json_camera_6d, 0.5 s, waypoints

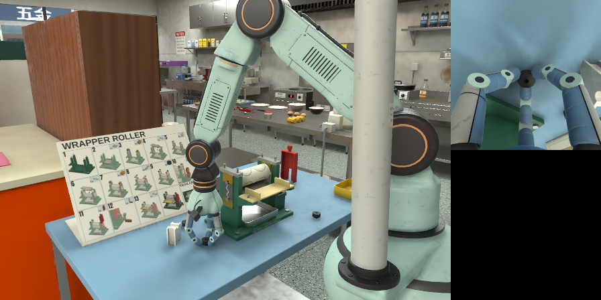R -52 244 919, 1 96 27, -74 -18 65, 20, tips 0 -17 146, 17 8 147, -16 9 146. Base. Camera 501, 0 -96 -27
{"arm": {"position": [-0.052, 0.244, 0.919], "rotation": [-0.677, 0.208, -0.705, -0.735, -0.176, 0.654], "gripper": 0.020, "thumb": [0.000, -0.017, 0.146], "index": [0.017, 0.008, 0.147], "middle": [-0.016, 0.009, 0.146]}, "base": [0.000, 0.000, 0.000]}

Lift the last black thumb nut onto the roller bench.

{"arm": {"position": [-0.052, 0.244, 0.918], "rotation": [-0.676, 0.208, -0.707, -0.737, -0.176, 0.653], "gripper": 0.035, "thumb": [0.000, -0.026, 0.146], "index": [0.022, 0.012, 0.147], "middle": [-0.022, 0.013, 0.146]}, "base": [-0.001, 0.000, 0.000]}
